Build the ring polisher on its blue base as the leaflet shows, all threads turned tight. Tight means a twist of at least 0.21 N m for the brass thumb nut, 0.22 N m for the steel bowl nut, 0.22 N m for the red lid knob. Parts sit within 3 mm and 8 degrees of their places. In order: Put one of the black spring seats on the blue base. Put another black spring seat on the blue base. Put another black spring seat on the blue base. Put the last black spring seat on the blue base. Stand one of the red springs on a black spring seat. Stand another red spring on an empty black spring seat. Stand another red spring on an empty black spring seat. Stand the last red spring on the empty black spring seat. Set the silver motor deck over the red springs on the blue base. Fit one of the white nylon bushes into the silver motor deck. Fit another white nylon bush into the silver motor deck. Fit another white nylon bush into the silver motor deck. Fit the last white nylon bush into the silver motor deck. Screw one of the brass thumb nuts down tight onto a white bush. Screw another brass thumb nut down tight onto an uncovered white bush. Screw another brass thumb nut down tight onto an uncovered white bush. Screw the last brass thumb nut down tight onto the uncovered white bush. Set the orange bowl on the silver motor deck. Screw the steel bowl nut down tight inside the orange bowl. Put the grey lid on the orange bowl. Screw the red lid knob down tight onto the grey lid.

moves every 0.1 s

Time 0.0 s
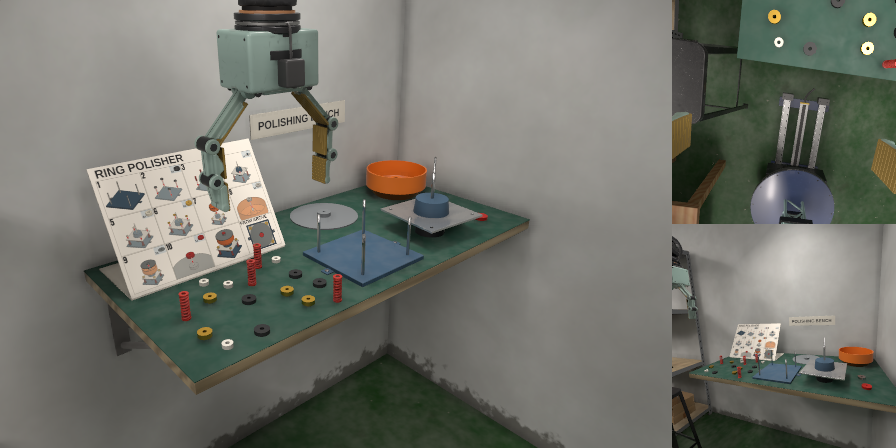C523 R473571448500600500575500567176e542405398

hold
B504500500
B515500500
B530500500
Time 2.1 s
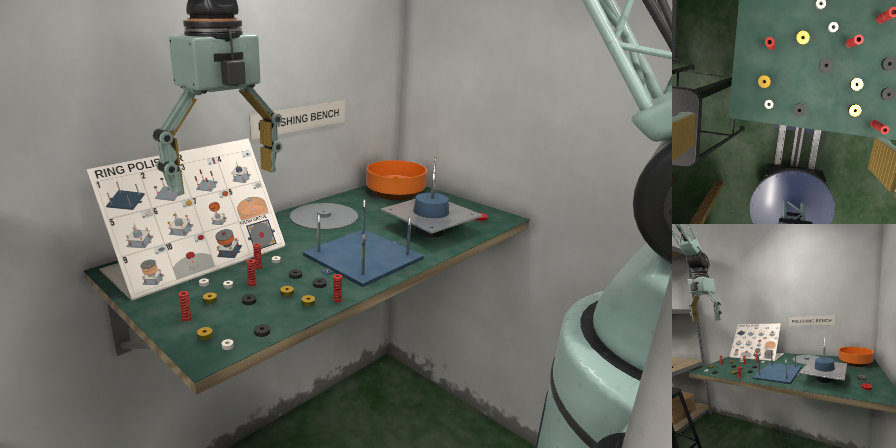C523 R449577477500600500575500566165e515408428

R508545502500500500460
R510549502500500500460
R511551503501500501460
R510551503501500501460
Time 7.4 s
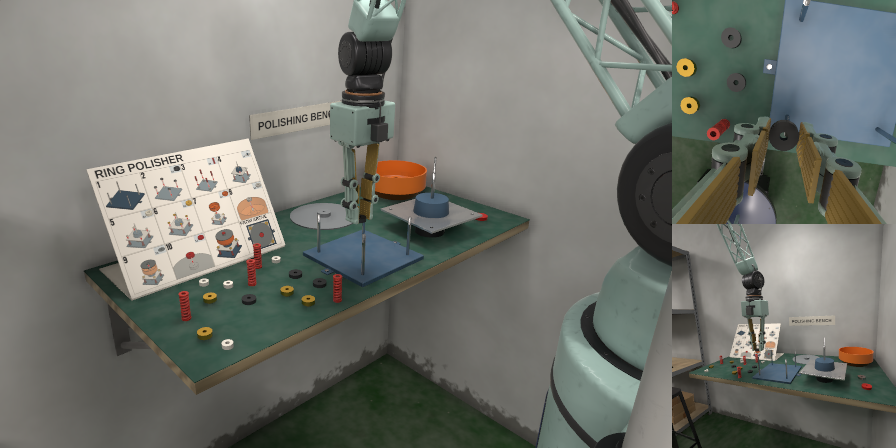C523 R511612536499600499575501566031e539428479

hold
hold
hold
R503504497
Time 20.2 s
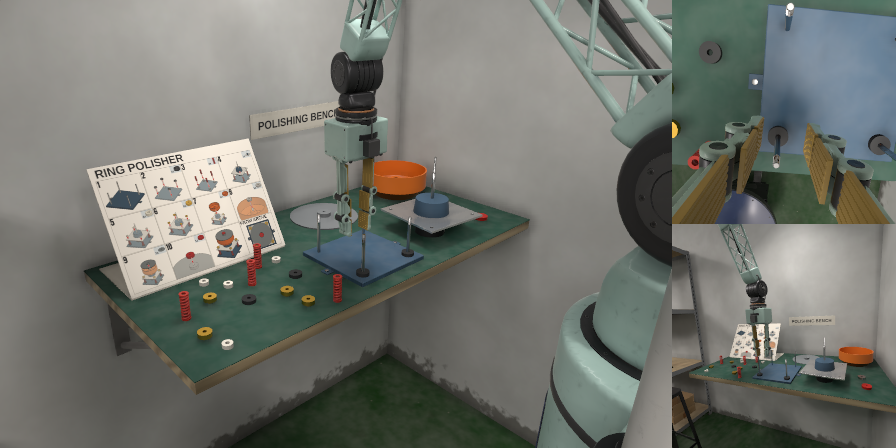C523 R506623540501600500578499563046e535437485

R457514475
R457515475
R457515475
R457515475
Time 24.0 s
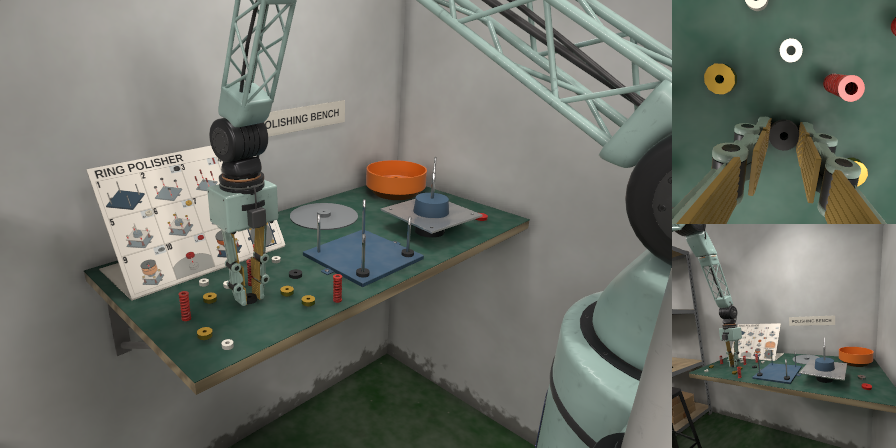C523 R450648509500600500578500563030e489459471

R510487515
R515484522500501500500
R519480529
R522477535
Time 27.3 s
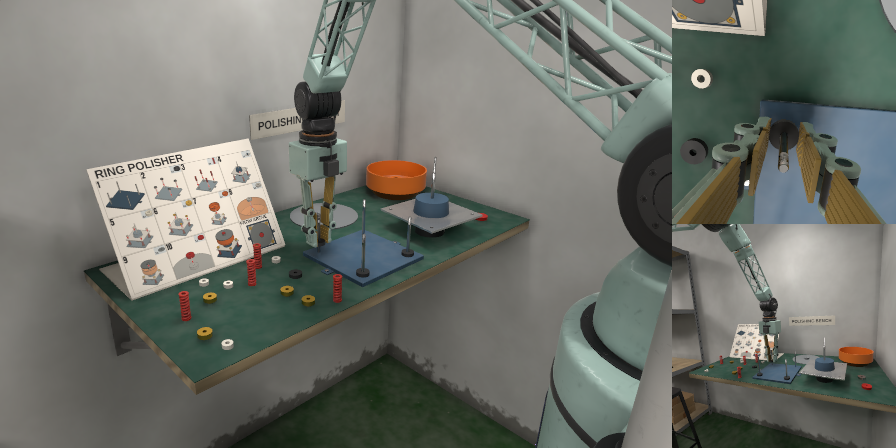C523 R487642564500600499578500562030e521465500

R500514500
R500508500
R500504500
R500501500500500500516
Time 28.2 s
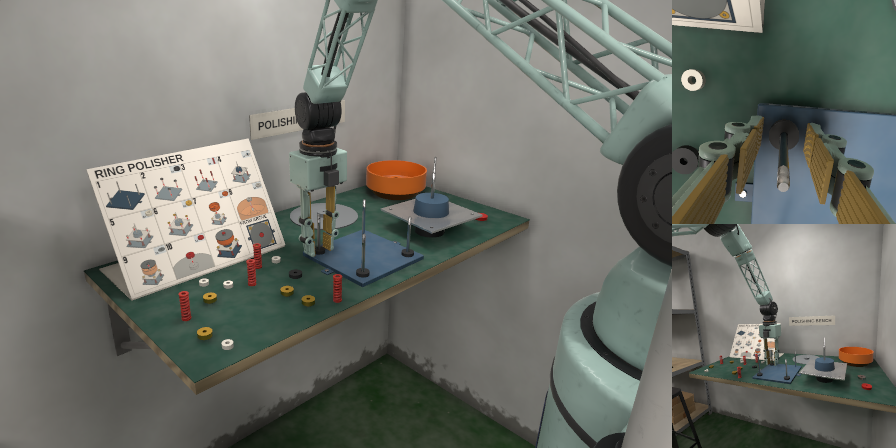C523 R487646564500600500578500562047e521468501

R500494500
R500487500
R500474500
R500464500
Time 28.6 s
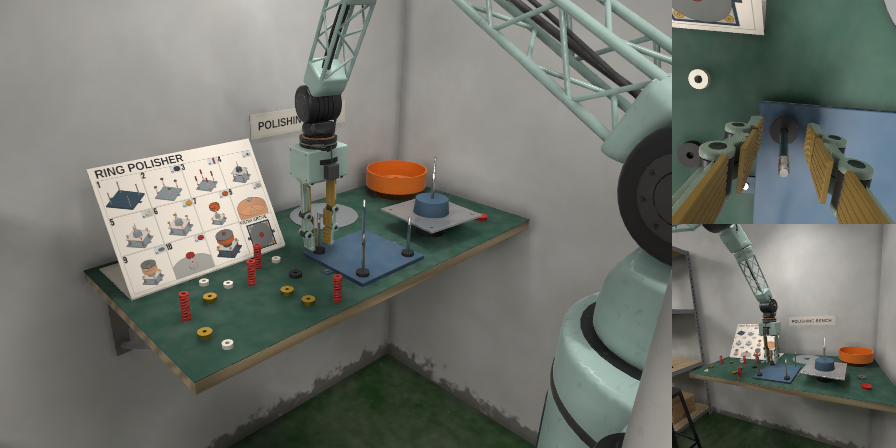C523 R487640564500600500578500562047e522463499

R500455500
R500453499
R499459498
R497468494
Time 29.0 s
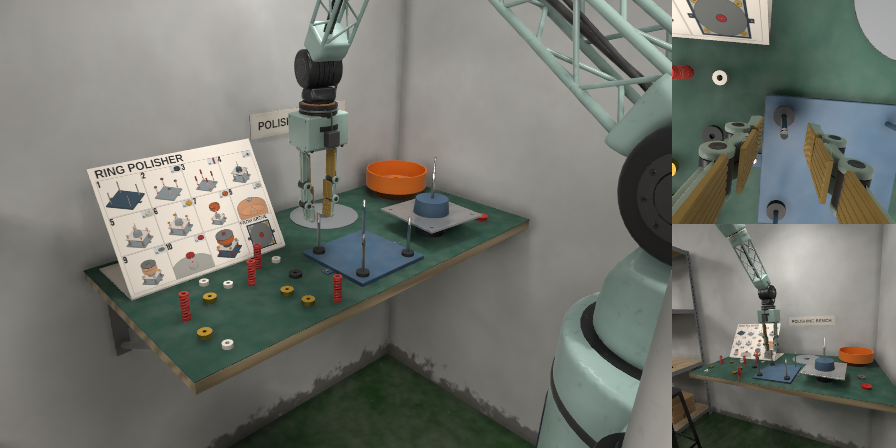C523 R487621564500600501578500562047e525450492

R491483484
R486497472
R481512464
R481524461
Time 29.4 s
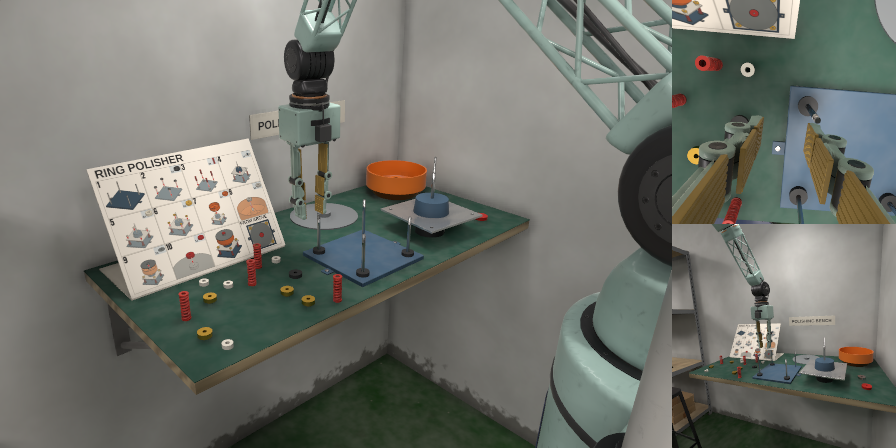C523 R481618553500600501578500562047e521445486

R482535465
R486540471
R490540480
R493536486
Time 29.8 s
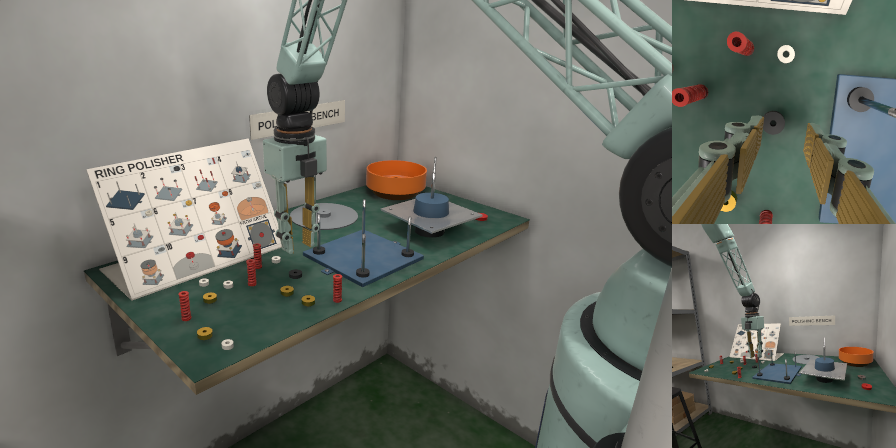C523 R475635540501600500578499562047e512452485

R496526492
R498516496
R500506499
R500503499
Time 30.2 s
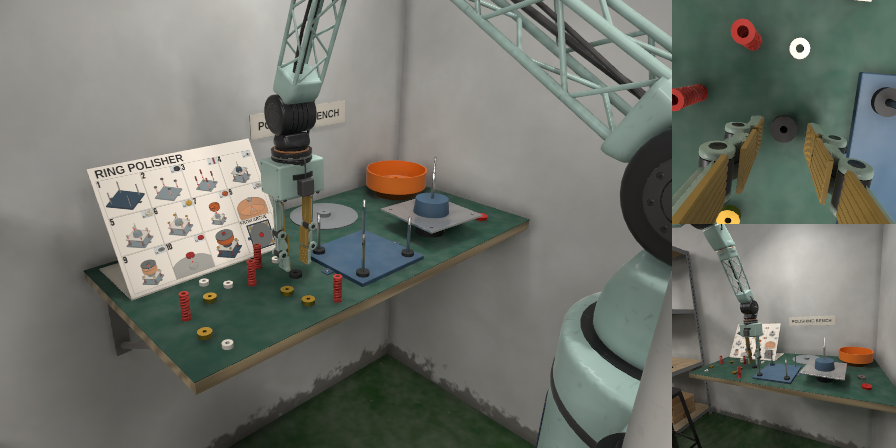C523 R473643538500600500578500562047e509458487

hold
R500500500
hold
R500502500
R500506500
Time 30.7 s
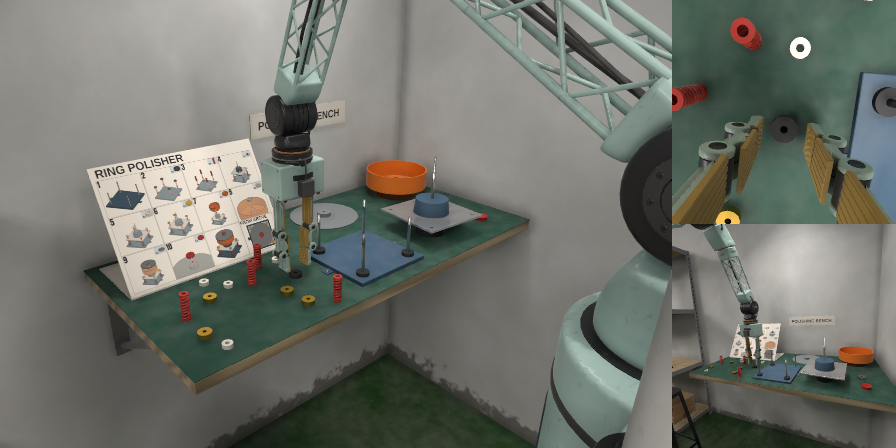C523 R473643538500600500578500562047e509458488

R500511500
R500513500
R500511500
R500507500
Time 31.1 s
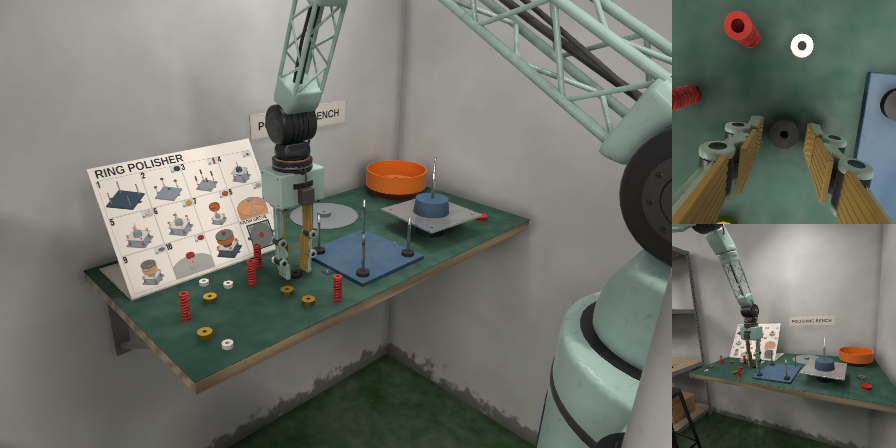C523 R473648538500600500578500562047e507462489

R500503500
hold
R500500500500500500472
hold
hold
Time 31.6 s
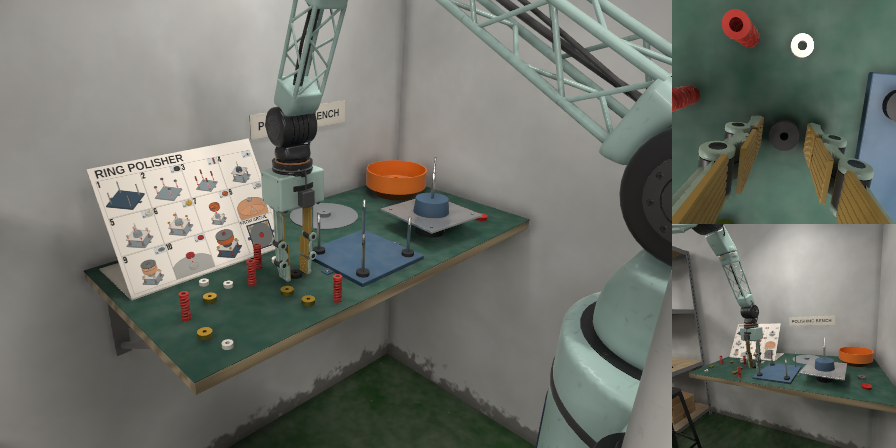C523 R473649538500600500578500562046e507462490

hold
hold
hold
hold
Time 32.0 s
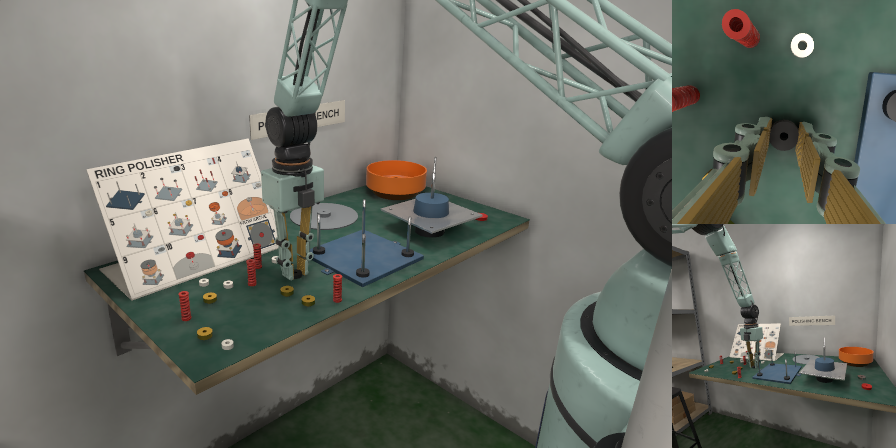C523 R473649538500600500578500562029e507462490

hold
R502494502
R504486504
R507475508
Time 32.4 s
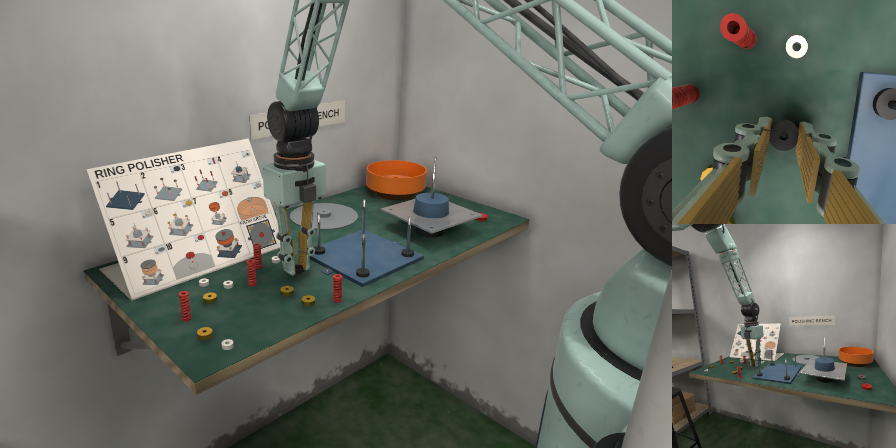C523 R475645539500600500578500562029e509460489

R510465513
R515458519
R519457524
R523459528
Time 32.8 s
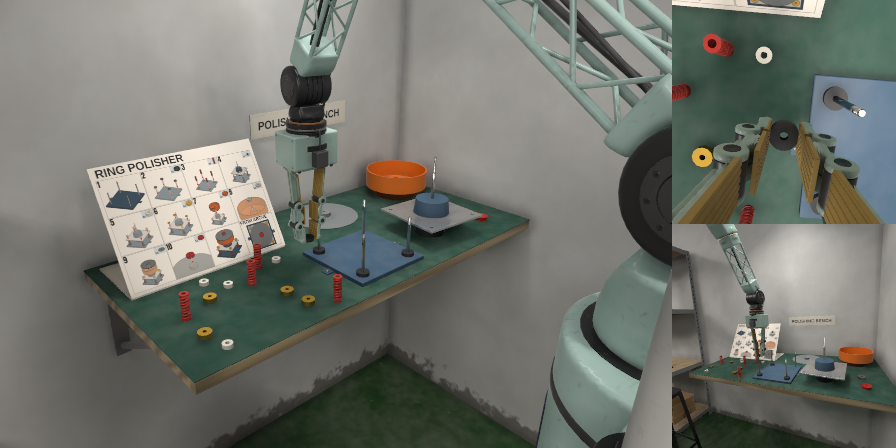C523 R482627548499600500578500562029e518449487

R525463531
R528470535
R531476539
R533483541
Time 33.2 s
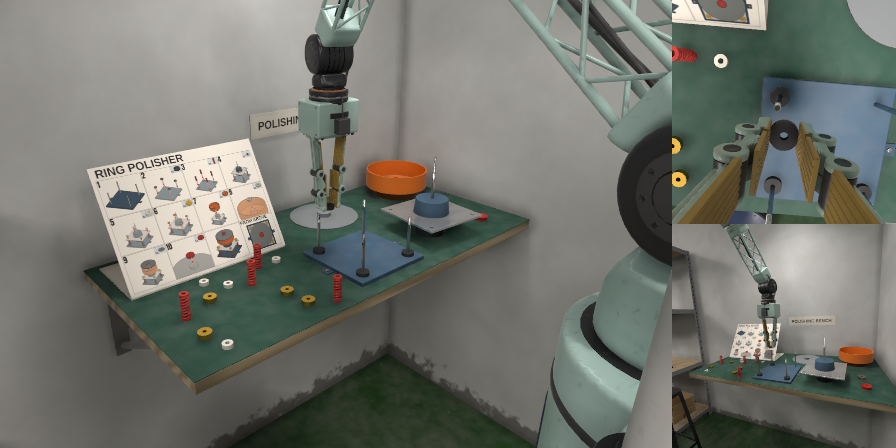C523 R494614564499600499578501562029e530444490

R534491542
R535499543
R534504543
R531509539
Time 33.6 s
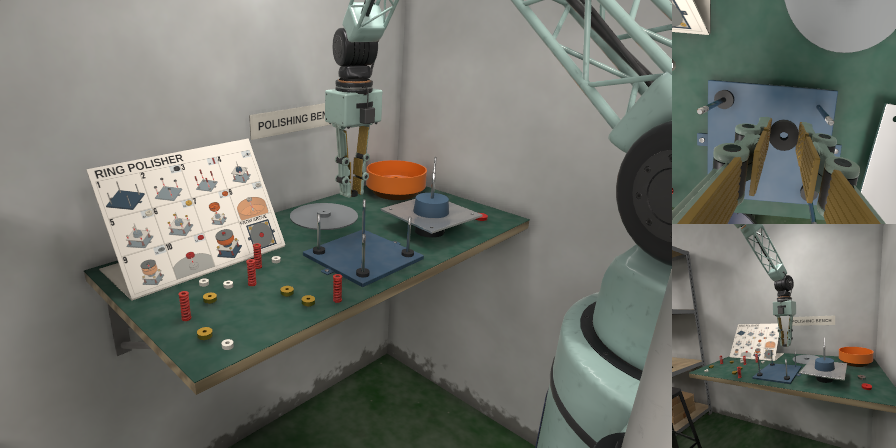C523 R509613582499600498578502562029e540450499

R526512533
R518511523
R511508513
R505504506
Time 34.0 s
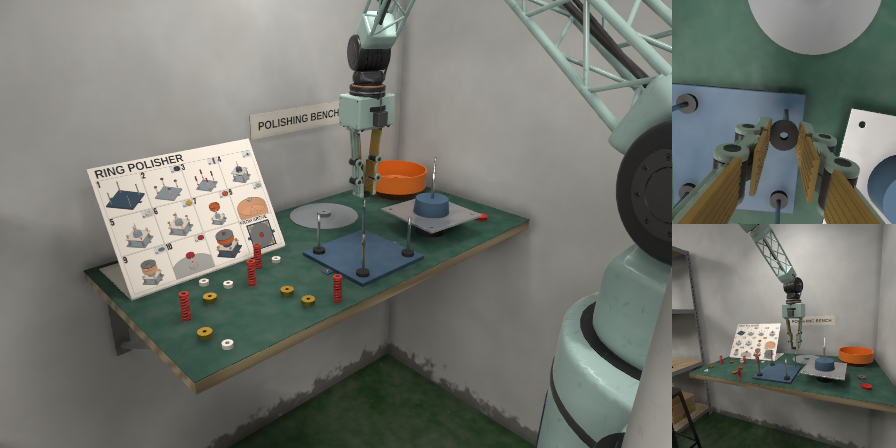C523 R517617591500600499578501562029e545457505

hold
hold
R499500499
hold
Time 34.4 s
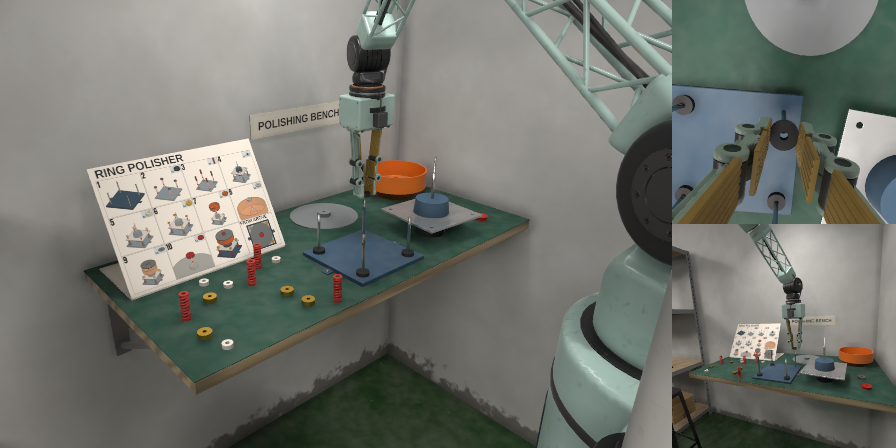C523 R517617591500600500578500562029e545457505

hold
R500504500
R500508500
R500509500
R500509500
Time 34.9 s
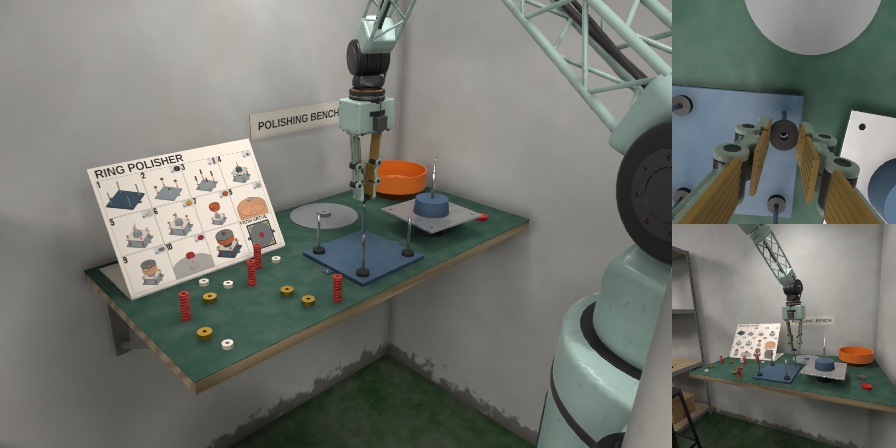C523 R517620591500600500578500562029e545458506

R500512500
R500518500
R500524500501499501500
R500530500
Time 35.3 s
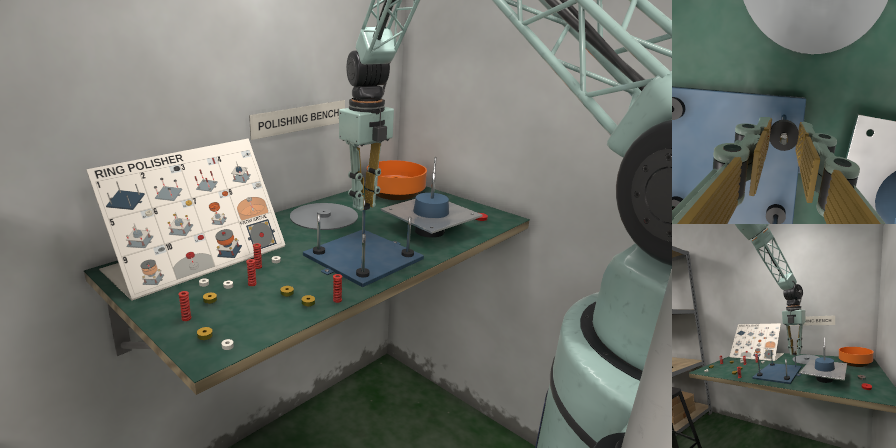C523 R517628591500600500578500563029e544463509

R500534500501500500500
R500533500
R500528500
R500521500
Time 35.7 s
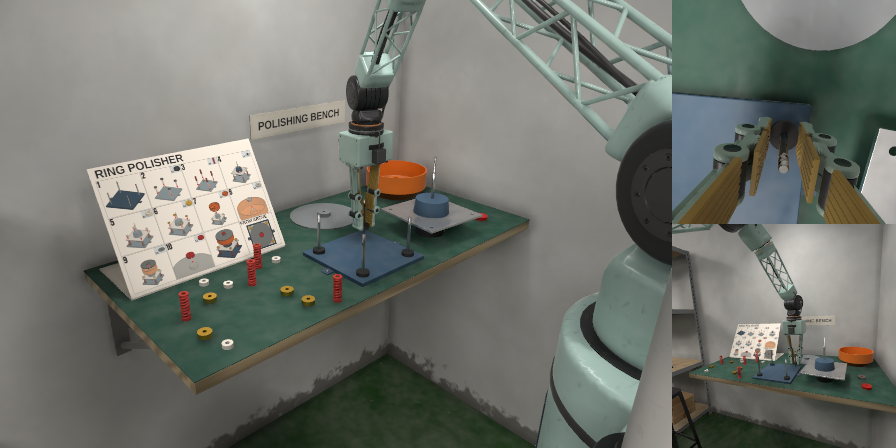C523 R517642591500600500578500563029e542472513

R500514500
R500508500
R500504500
R500501500499500500517
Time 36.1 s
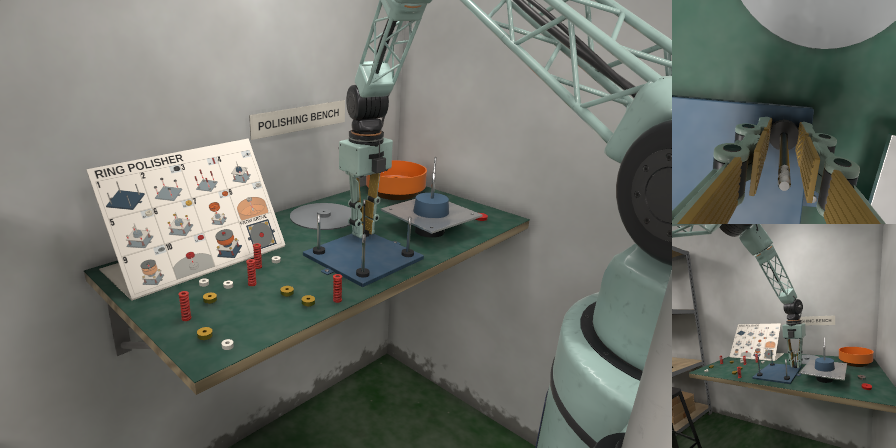C523 R517646591500600501578500563029e542475514

hold
hold
hold
hold
